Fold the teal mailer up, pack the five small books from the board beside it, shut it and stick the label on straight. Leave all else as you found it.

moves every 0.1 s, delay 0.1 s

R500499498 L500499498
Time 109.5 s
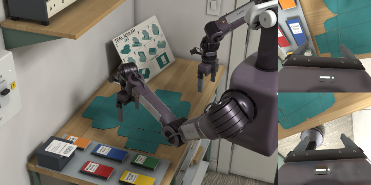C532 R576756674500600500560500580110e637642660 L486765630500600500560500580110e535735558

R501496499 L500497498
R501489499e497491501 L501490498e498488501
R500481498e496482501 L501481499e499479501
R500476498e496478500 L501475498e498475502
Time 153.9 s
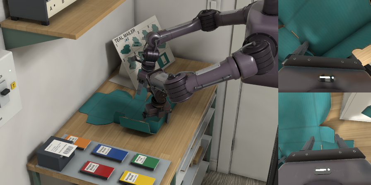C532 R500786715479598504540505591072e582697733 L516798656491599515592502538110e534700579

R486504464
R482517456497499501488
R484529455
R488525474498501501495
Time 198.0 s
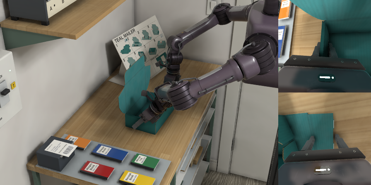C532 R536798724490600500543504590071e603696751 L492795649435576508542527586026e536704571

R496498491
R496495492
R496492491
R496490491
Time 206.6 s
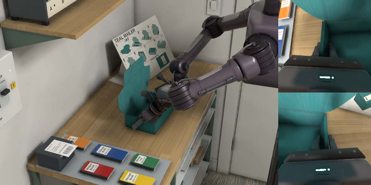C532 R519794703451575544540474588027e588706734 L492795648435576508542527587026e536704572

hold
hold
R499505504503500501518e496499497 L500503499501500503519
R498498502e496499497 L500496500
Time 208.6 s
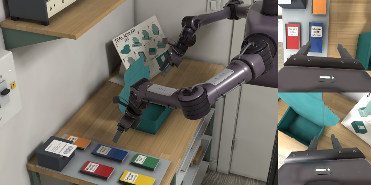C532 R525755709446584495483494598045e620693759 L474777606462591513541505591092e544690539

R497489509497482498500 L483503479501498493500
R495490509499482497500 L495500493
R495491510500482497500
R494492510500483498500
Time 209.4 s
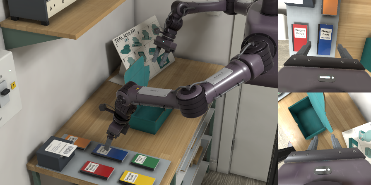C532 R519747717463588469433499575045e617687760 L468778599469594514540500592092e543690541

R493494509502482498500
R493493509502482498500
R493494508502482498500e471484488
R493494508501484498500e472479487
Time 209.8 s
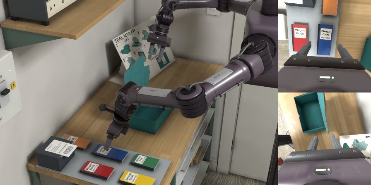C532 R515745721476589462416500553045e607682757 L468778599469594514540500592092e543690541

R496495505501490499500
R500498502
hold
hold
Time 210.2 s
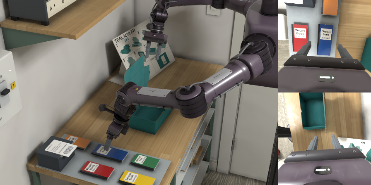C532 R513744723482590460409501542045e600676754 L468778599469594514540500592092e543690541

L502499500
hold
L497510501
L490527504
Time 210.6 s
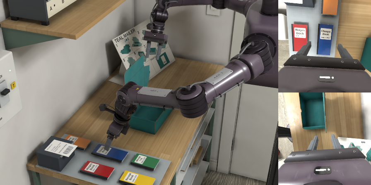C532 R513744723482590461410500543045e600676754 L468779599469594514540500592092e543690541

L489535505
L492529505
L496519503
L499510501
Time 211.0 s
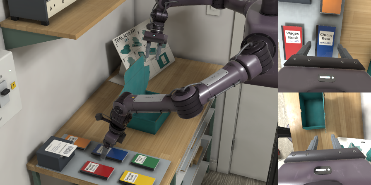C532 R513744723482590461410501543045e600676754 L463792601469594514540500592092e540696549

L501505499500500501466
R502499499
L502500500
hold
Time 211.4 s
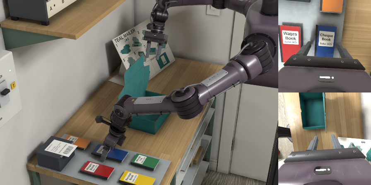C532 R513744723482590461410500543045e600676754 L463794601469594514540500592092e540697550

hold
hold
L501499499
hold
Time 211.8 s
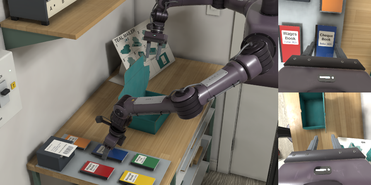C532 R513744723482590461410500543045e600676754 L463795601469594514540500592067e540697550

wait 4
L502498500
hold
hold
L502499500
hold
L502495500500501500500
L507477501500507500500e499488493
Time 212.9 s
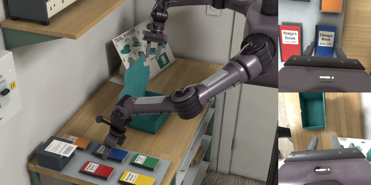C532 R513744723482590461410500543045e600676754 L463794601469594514540500592067e540697550

L512460504500514500500e501479485
L518461509500517500500e502481486
L523472513500519499500
L525484516500519499500
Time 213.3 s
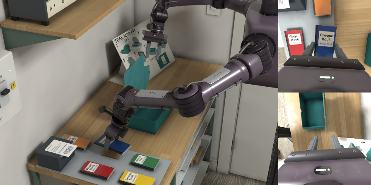C532 R513744723482590461410500543045e600676754 L468782603471594519555500584067e541690544

L525490518501519500500
L527493519500519500500
L527494519500519500500
L527494518500519500500
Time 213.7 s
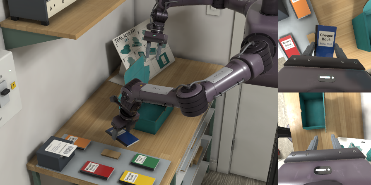C532 R513744723482590461410501543045e600676754 L478777611478594526577500564067e543688540

L526493518500519500500
L525494521500519500500
L524495525500519499500
L523496528500519499500e489499516
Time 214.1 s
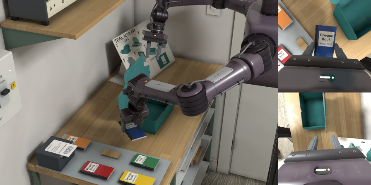C532 R513744723482590461410500543045e600676754 L490774619486594531592500539067e543687540

L521497532500519500500e488499519
L519498536500518500500e486501526
L518499540500518500500
L516500542500519500500
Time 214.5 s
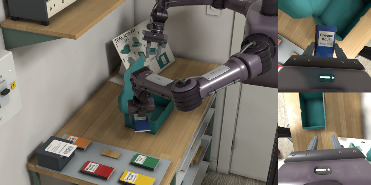C532 R513744723482590461410500543045e600676754 L498773633497594534599499512067e538687548

L516500543500519500500
L516500543501519500500
L516500543501519500500
L517501542500518500500
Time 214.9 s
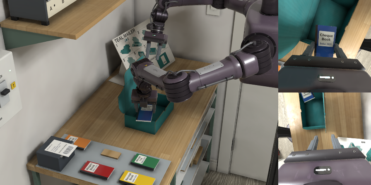C532 R513744723482590461410500543045e600676754 L505774652507594534598499483067e532689564

L516504541500517501500e494498549
L512519532500512501500
L508534522500507500500
L507544514
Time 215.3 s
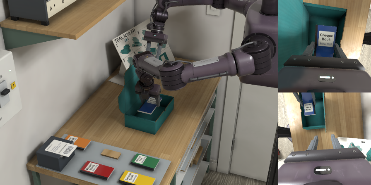C532 R513744723482590460410500543045e600676754 L511778670514594531591500459067e530689583

L504544510
L503532504
L501517500501499501519
L501507498
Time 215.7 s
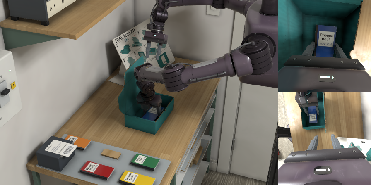C532 R513744723482590460410500543045e600676754 L513795675516594530590499457067e534698593

L501502498
hold
hold
hold
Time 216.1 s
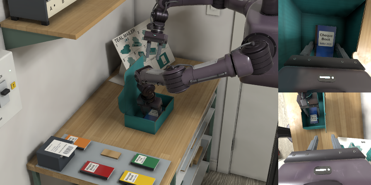C532 R513744723482590460410500543045e600676754 L513797675515594531590500457083e534699593

hold
hold
hold
L500477495
L499455490500500500506
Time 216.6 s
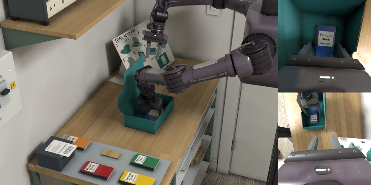C532 R513744723482590460410500543045e600676754 L513797675515594531590500457086e534699593

L498446486500499500500e489473478
L498452479500496500500
L497469468500489500500
L496487458500484499500
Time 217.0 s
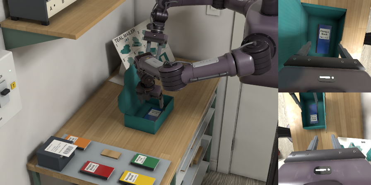C532 R513744723482590460410500543045e600677754 L511776668512594532593501462092e530689582

L496498453500482499500
L495501452500481500500
L495501452500481500500
L495501453500481500500e515497461
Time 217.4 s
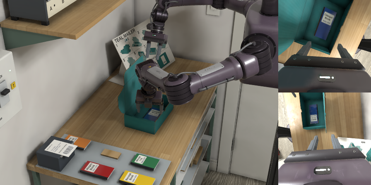C532 R513744723482590460410500543045e600676754 L509775647504594534599500489092e533690560

L495501454500481500500e517495463
L496502454500481500500e519496465
L496501453500481500500e520496468
L496501453500481499500e521495470
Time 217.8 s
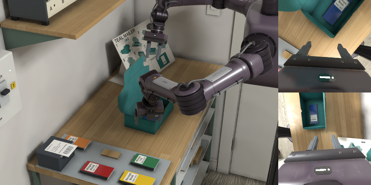C532 R513744723482590460410500543045e600676754 L507776627494594534598500519092e542688542

L495501454500481500500e522494472
L495502454500482500500e522493475
L495501454500482500500
L495501454500481500500
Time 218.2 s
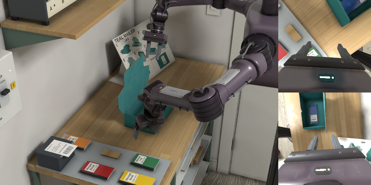C532 R513744723482590461410500543045e600676754 L504776607485594531589499546092e552685528

L495501454500481500500
L496501454500481500500
L496501454500481500500
L495501454500481500500
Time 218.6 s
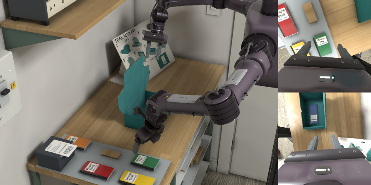C532 R513744723482590461410500543045e600676754 L502777586477594525572499569092e563681519

L495500454500481501500
L495501454500481501500
L495501455500481500500
L496501458500483500500
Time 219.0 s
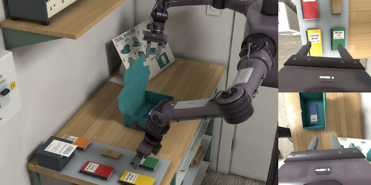C532 R513744723482590461410500543045e600676754 L499778568471594518552499585092e571676514

L498500474499489500500
L501499491
hold
L501499501
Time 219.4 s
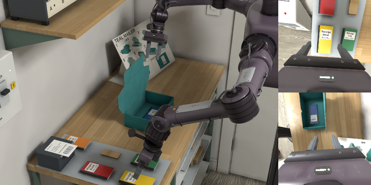C532 R513744722482590461410500543045e600676754 L498778556469594513537500593092e575674513

L500502501
L495518501
L490534502500501500500
L490533504
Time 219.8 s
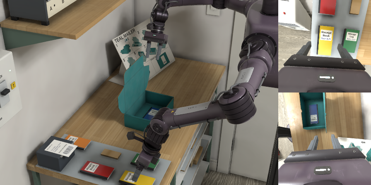C532 R513744723482590461410500543045e600676754 L496784557469594513537500593092e573676513

L493524503
L498514502
L501507501500500501466
L502502500
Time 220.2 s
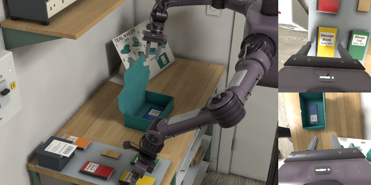C532 R513744722482590461410500543045e600676754 L493794558469594513538500593092e567682517

L502501501
hold
hold
hold
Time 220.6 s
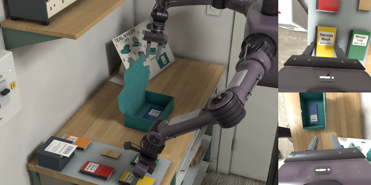C532 R513744723482590461410500543045e600676754 L493794558468594513538500593067e566683517

hold
L501499500
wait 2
L506478503500507500500
L511458507500514500500
L512459515500518500500
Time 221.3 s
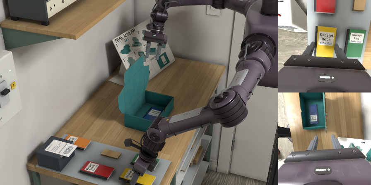C532 R513744722482590461410501543045e600676754 L494788559469594515544500590067e568681516

L512472524500519500500
L511483532500519500500
L510490537500518500500
L510493539500518500500
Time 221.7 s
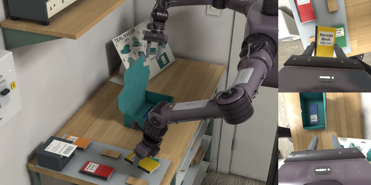C532 R513744723482590461410500543045e600676754 L499778570475594523567500574067e571677514

L510494538500519500500e483505509
L511493537500519500500
L510492538500518500500
L511494539500518499500
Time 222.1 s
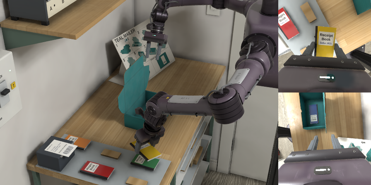C532 R513744723482590461410500543045e600676754 L502775584481594528583500555067e566679517

L510495541500518500500
L509496544500518500500
L507496547500518500500
L505497550501518500500e469509531
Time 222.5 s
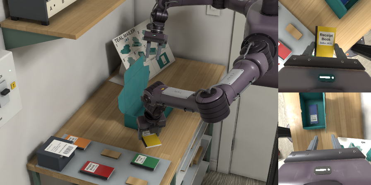C532 R513744723482590461410500543045e600676754 L507773605491594533596500527067e557683524

L505499552500517500500e468509536
L505500552500516500500e469508540
L504500552500516500500
L504500552500516501500
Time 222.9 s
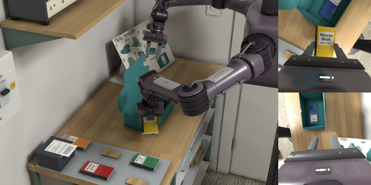C532 R513744723482590461410500543045e600676754 L508773628500594534600499501067e544686539

L504500552500516501500
L504500552500516500500
L504500552500516500500
L504500552500516500500e487498558
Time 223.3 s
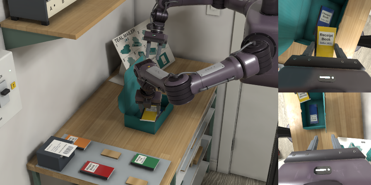C532 R513744723482590461410500543045e600676754 L510774651509594533597499476067e534689559

L504502549501515500500e491497558
L504515539501511501500
L505530527500506501500
L505540517
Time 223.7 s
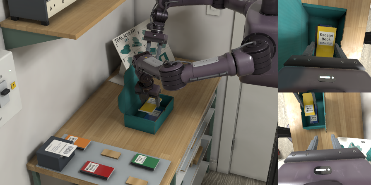C532 R513744723482590460410500543045e600676754 L511779671515594531591499458067e530690583

L504542511
L503531505
L502518500501500500519
L501507498
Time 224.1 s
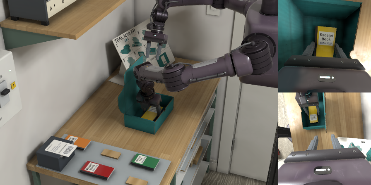C532 R513744723482590460410500543045e600676754 L512794676515594531590499457067e533697594

L501502498
L500500498
hold
hold
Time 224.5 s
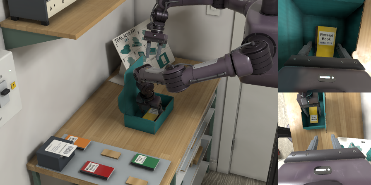C532 R513744723482590460410500543045e600676754 L512796676516594531590499457086e534699594

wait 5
L501499497
hold
hold
hold
